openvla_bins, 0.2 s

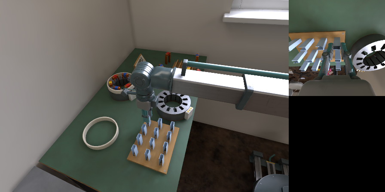R 15 90 679, 9 70 71, 37 -68 63, 21. Base. Camera 620, -9 -70 -70

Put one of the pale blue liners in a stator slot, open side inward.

128 128 128 128 128 128 35 128 128 128
